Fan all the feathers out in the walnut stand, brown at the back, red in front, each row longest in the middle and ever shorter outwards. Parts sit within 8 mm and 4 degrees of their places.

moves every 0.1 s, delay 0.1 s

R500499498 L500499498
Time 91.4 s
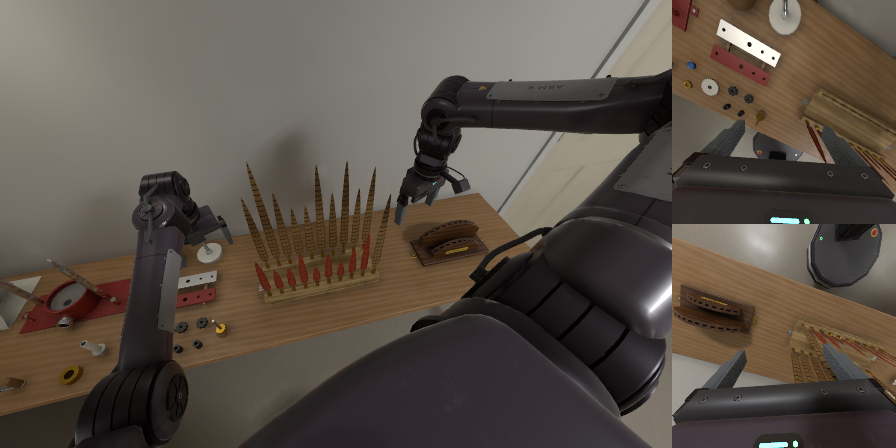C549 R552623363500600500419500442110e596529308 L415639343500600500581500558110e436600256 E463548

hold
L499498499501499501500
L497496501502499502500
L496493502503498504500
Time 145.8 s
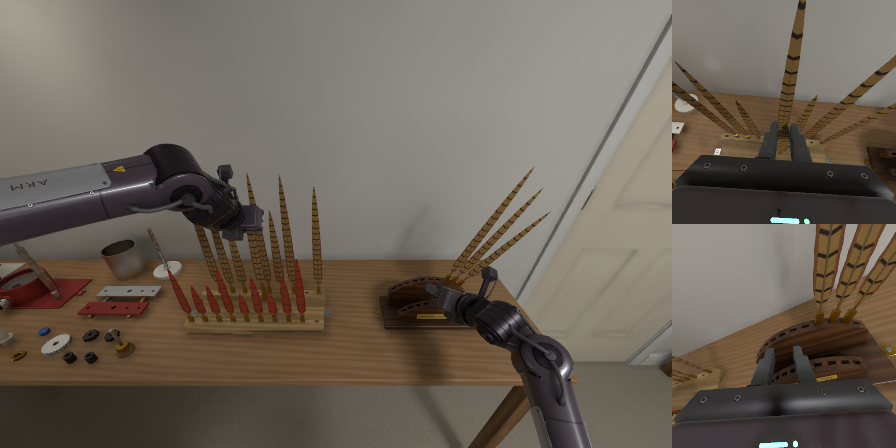C532 R565631371483547586593536498026e574633241 L449589382501570571600500499016e394531280 E500531

R449501492501500491500e499501493 L556497493
R449502492501500491500e506498500 L554498492
R449502492501500491500e511496510 L553498492
R448503492500500491500e518491524 L553498493
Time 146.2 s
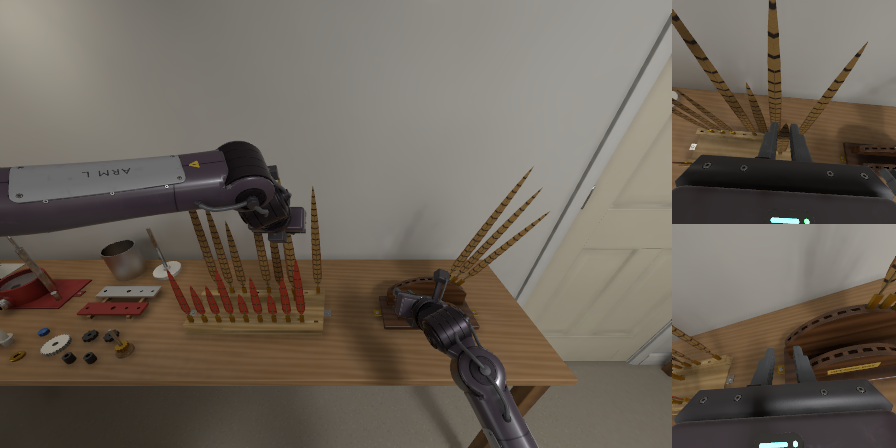C532 R542632368490549587597523499026e573634238 L473589379501571571600500499016e409527289 E500531

R448504492500500491500e520486538 L554498494
R449504492500500491500e508485545 L553498494
R449504492500500491500e497483550 L549498493
R452503493500500492500e493478552 L537498494
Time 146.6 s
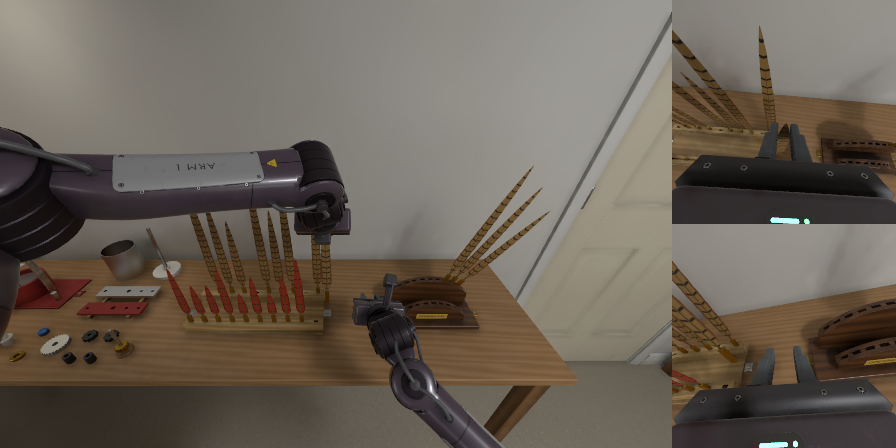C532 R519634365497550586600509499026e580628252 L496588376501571571600500499016e428525295 E500531

R461503498501500494500e490478547 L523499495
R475504509500500496500e489486530 L510499497
R487506517e488495514
R494505518
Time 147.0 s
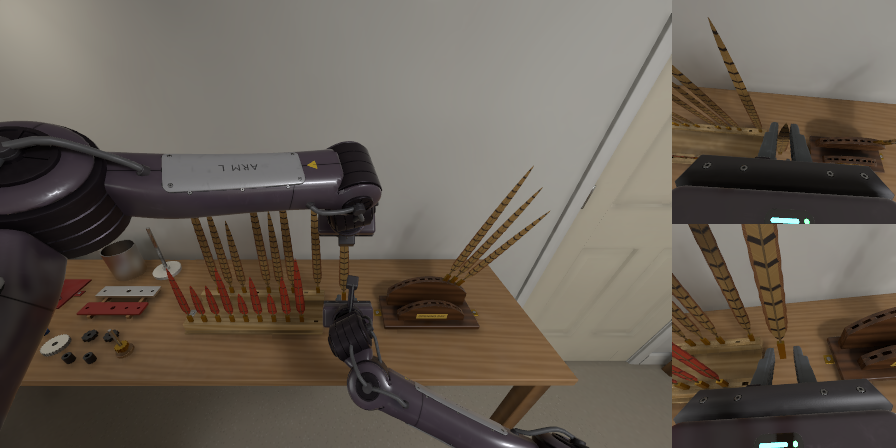C532 R506636369501550587600500498026e576619272 L505588375501571571600500499016e439524296 E500531

R498503515
R500501508
hold
hold
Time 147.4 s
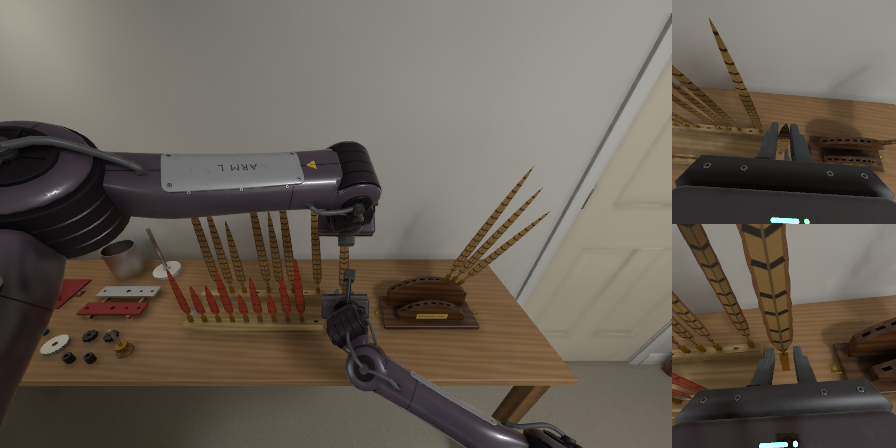C532 R505637374501550586600500499026e574620272 L505588375501570571600500499016e438524296 E500531

R499499499
R499499499501500500481
hold
hold
hold
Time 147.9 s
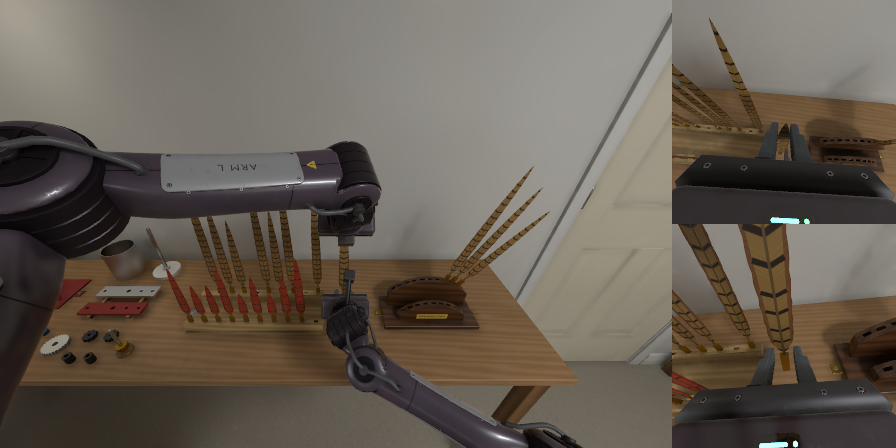C532 R505637374501550587600501499026e574620272 L505588375501570571600500499016e438524296 E500531

hold
hold
hold
hold
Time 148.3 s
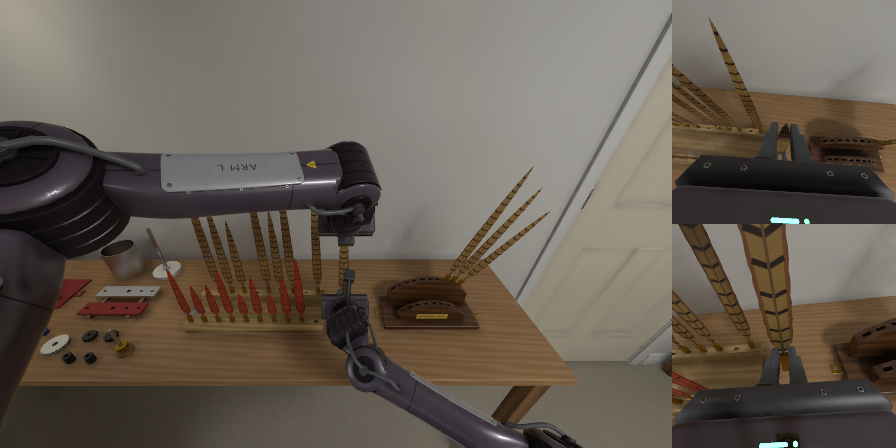C532 R505637374501550587600500499011e574620272 L505588375501571571600500499016e438524296 E500531

L500499499500500500512
R500499499500500500504
hold
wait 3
R500499500 L499499498
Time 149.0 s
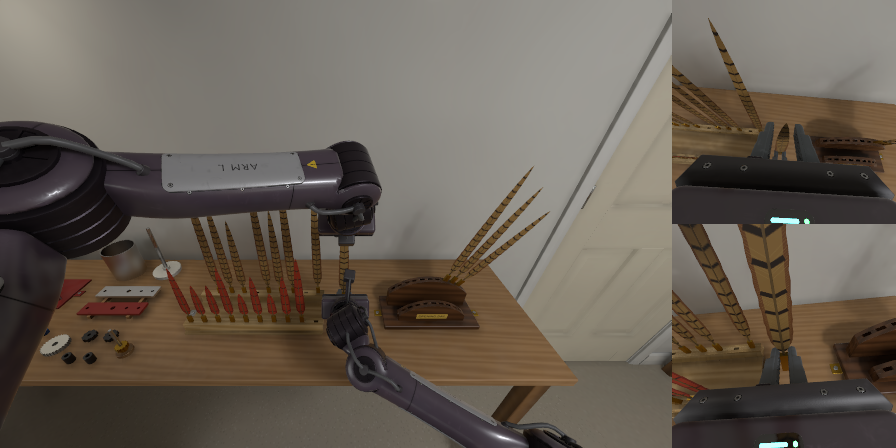C532 R505637374501550587600501499011e574620272 L505588375501571571600500499028e438524296 E500531

R500498505500500501500 L499499494
R503495511500500503500 L500498489
R514492509500500505500 L499497482
R527491504500500506500 L498497477
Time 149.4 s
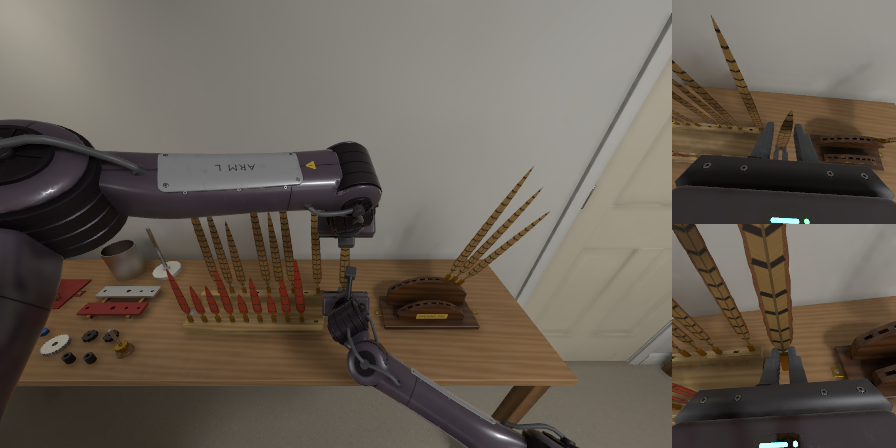C532 R506637376500550587600502499011e573620271 L505588373501571571600500499028e438524296 E500531

R540489500500500508500 L493496481
R547487499500500509500e512514466 L486495490e486495495
R550487498500500509500e507515465 L477493500
R550487498500500509500e502512469 L469492507
